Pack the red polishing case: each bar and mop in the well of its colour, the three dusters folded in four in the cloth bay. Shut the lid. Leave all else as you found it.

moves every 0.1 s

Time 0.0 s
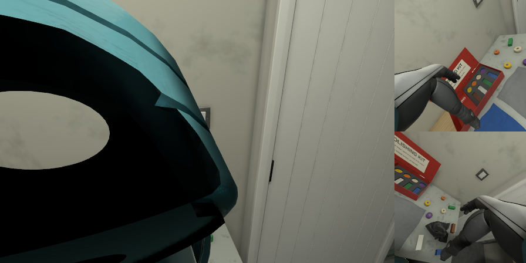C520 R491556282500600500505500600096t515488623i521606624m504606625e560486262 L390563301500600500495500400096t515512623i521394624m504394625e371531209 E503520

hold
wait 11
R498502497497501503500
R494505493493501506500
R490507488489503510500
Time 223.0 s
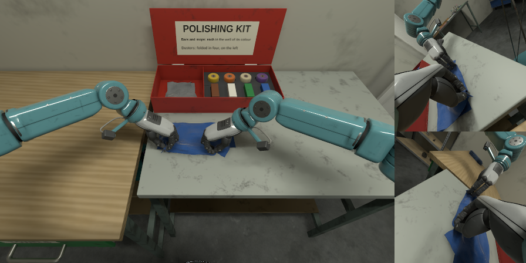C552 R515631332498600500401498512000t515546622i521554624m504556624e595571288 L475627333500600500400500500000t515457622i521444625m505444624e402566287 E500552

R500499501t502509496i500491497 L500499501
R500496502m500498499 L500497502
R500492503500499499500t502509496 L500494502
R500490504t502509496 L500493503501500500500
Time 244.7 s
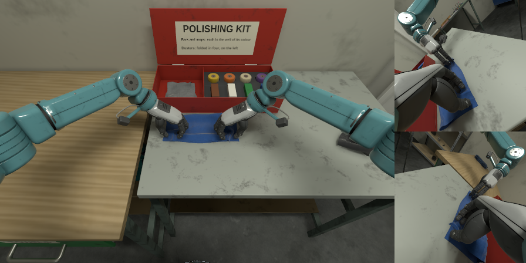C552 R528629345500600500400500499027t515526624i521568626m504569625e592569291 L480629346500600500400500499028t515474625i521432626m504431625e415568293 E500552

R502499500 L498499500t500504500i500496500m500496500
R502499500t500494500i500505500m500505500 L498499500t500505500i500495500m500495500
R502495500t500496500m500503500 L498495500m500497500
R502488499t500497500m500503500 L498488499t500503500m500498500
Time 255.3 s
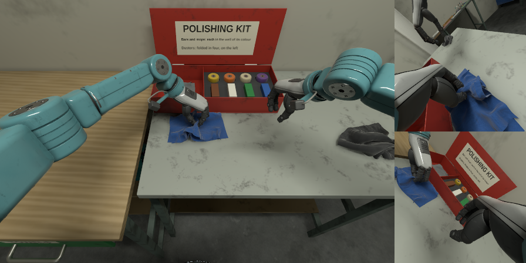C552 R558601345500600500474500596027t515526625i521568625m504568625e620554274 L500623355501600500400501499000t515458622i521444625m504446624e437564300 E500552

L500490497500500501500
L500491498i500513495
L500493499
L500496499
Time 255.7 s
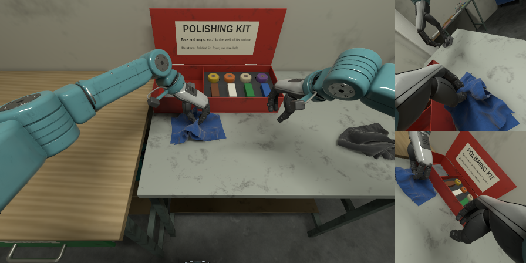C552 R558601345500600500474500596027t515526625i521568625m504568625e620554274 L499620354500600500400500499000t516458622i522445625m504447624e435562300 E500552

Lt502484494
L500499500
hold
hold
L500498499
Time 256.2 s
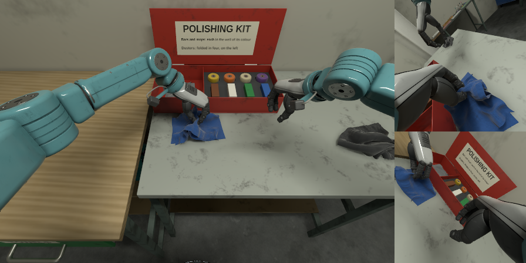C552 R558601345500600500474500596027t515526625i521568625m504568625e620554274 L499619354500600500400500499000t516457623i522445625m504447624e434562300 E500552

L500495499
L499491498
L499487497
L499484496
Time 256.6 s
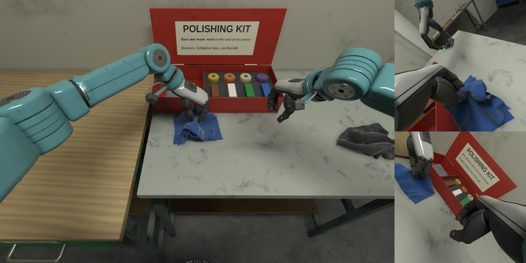C552 R558601345500600500474500596027t515526625i521568625m504568625e620554274 L499615353500600500400500499000t516457623i522444625m504447624e432561300 E500552

L499484496500499500500
L499484496
L499484496
L499483496
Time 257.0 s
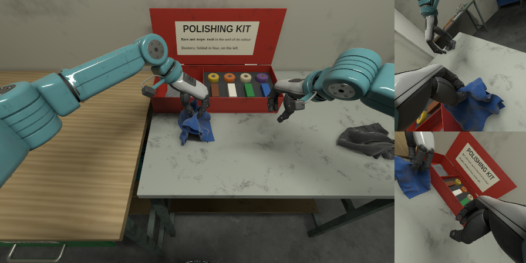C552 R558601345500600500474500596027t515526625i521568625m504568625e620554274 L499608351500600500400500498000t516457623i522444625m504447624e429558300 E500552

L499483496500499500500
L499484496e492490501
L499485497499499500500
L499484497
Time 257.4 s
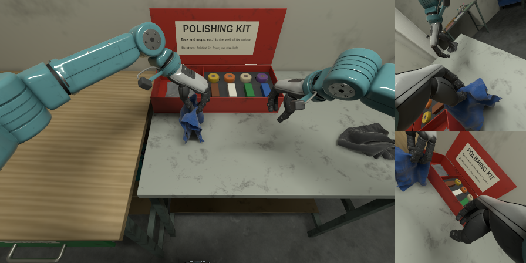C552 R558601345500600500474500596027t515526625i521568625m504568625e620554274 L498601350500600500400500497000t516457623i522444625m504447624e426555301 E500552

L498484496500499500500
L497484497500498500500
L496486498500496500500
L497491499500493500500
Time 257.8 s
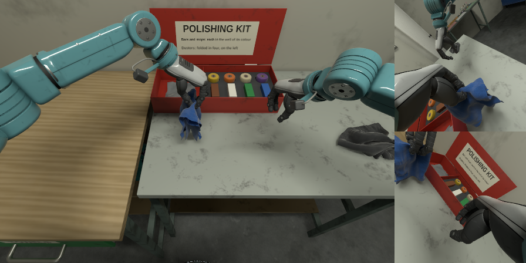C552 R558601345500600500474500596027t515526625i521568625m504568625e620554274 L497595349500600500400500493000t516457623i522444625m504447624e423552301 E500552

L497494500500489500500
L497496500500487500500
L497495500500486499500
L497496500500486499500
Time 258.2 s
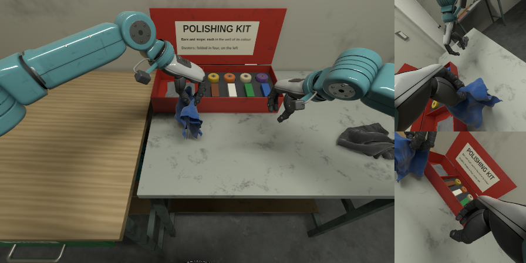C552 R558601345500600500474500596027t515526625i521568625m504568625e620554274 L496593349500600500403500474000t516457623i522445625m504447624e418551300 E500552

L497497500500486500500e490492498
L497497500500487500500
L496496501500487500500m501505498
L496497501500486500500
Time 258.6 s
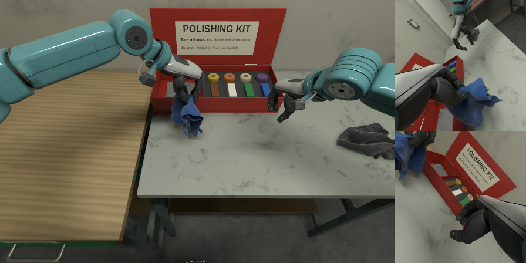C552 R558601345500600500474500596027t515526625i521568625m504568625e620554274 L495592349500600500410500456000t516457623i522445625m504447624e414548299 E500552

L496497502500486500500
L496497502500486500500i498513495
L496497502500486500500
L496498502500487500500t502484493
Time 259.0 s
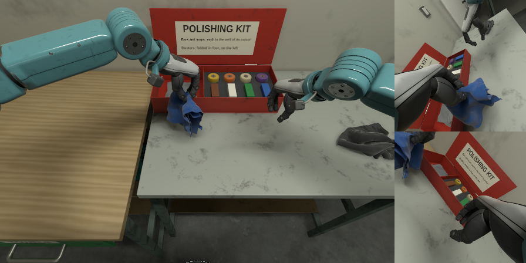C552 R558601345500600500474500596027t515526625i521568625m504568625e620554274 L493591350500600500421500439000t515457623i522445625m505447624e412547298 E500552

L496498503500487500500
L496498503500486500500
L496498503500486500500
L496498503500486500500
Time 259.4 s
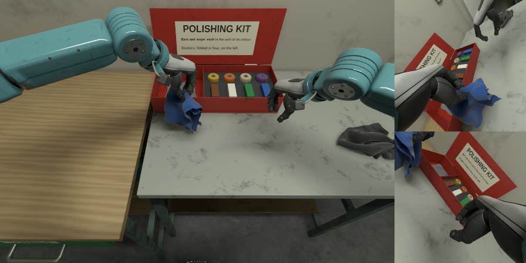C552 R558601345500600500474500596027t515526625i521568625m504568625e620554274 L491590351500600500434500424000t515458623i522445625m505447624e411546298 E500552

L496498504500486500500
L496499504500486501500
L496499504500487501500e503494502
L496498504500487500500
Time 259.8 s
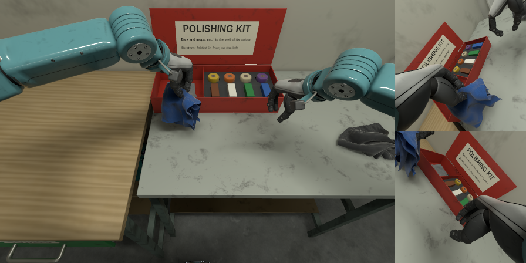C552 R558601345500600500474500596027t515526625i521568625m504568625e620554274 L489589353500600500451500413000t515458623i522445625m505447624e412544298 E500552

L496498505500486500500
L496499505500486500500
L496499505500486500500
L496500505500487500500
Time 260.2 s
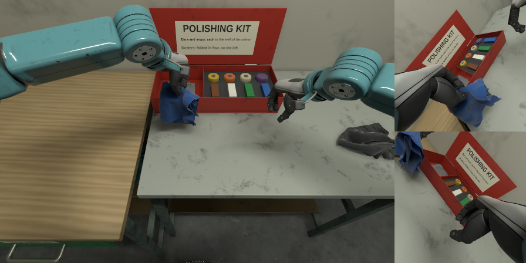C552 R558601345500600500474500596027t515526625i521568625m504568625e620554274 L488589355500600500469500405000t515458623i522445625m505447624e414544299 E500552

L496499505500487500500
L496499505500486500500
L496499505500486500500
L496499505500487501500
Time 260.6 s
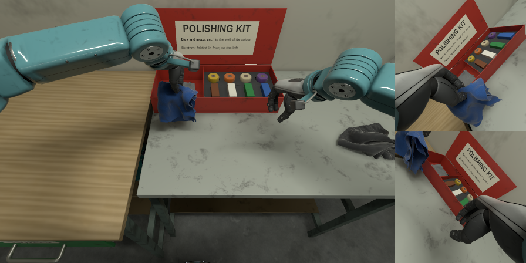C552 R558601345500600500474500596027t515526625i521568625m504568625e620554274 L486589357500600500488500401000t515458623i522445625m505447624e416543300 E500552

L496499505501488501500
L497500504501491500500
L498500502500494500500
hold
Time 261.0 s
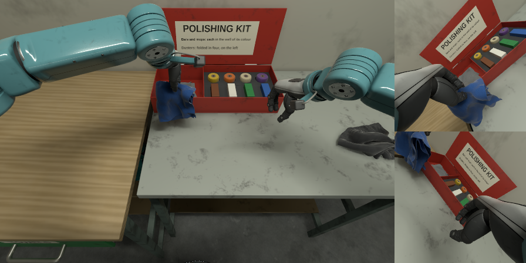C552 R558601345500600500474500596027t515526625i521568625m504568625e620554274 L485589358500600500500500400000t515458623i522445625m505447624e419543300 E500552

L500500501500499500500
hold
L500500500
hold
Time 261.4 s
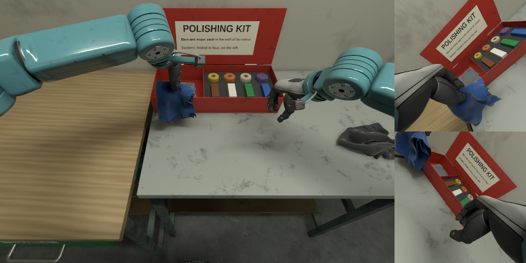C552 R558601345500600500474500596027t515526625i521568625m504568625e620554274 L485589358500600500500500400000t515458623i522445625m505447624e419543301 E500552

hold
hold
hold
hold
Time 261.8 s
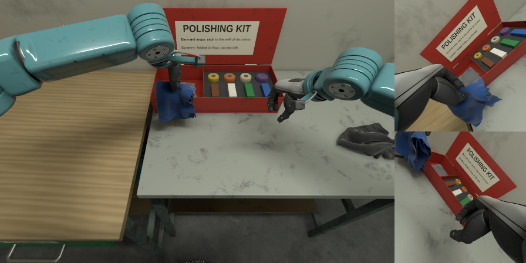C552 R558601345500600500474500596027t515526625i521568625m504568625e620554274 L485589358500600500500500400000t515458623i522445625m505447624e419543301 E500552

hold
hold
hold
hold
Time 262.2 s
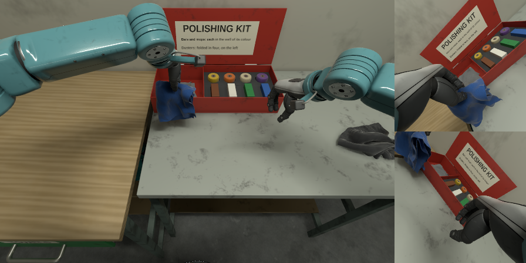C552 R558601345500600500474500596027t515526625i521568625m504568625e620554274 L485589358500600500500500400000t515458623i522445625m505447624e419543301 E500552

hold
hold
hold
hold
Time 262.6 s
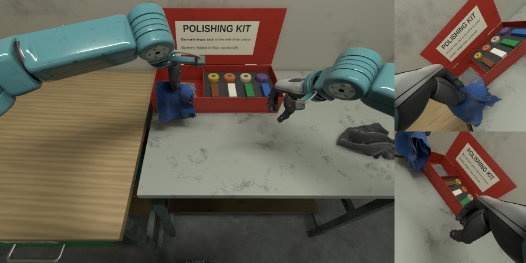C552 R558601345500600500474500596027t515526625i521568625m504568625e620554274 L485589358500600500500500400000t515458623i522445625m505447624e419543301 E500552

hold
hold
hold
hold
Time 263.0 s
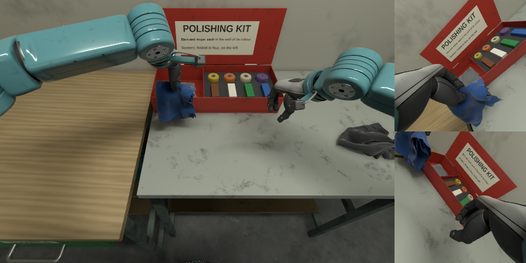C552 R558601345500600500474500596027t515526625i521568625m504568625e620554274 L485589358500600500500500400000t515458623i522445625m505447624e419543301 E500552

hold
L498500499 B501499499
L496500498500499500500 B502498498
R500500500 L493500496 B503497496
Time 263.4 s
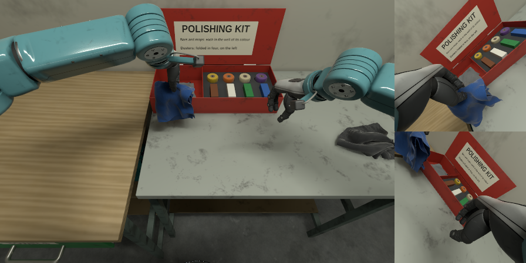C552 R558601345500600500474500596027t515526625i521568625m504568625e620554274 L484589358500600500501500400000t515458623i522445625m505447624e418543300 E500552

L490500495500499500500e490496497 B504496495
L487500493500499500500 B505495493
L484500492500498500500 B506493492
L482501490499498500500 B507492491
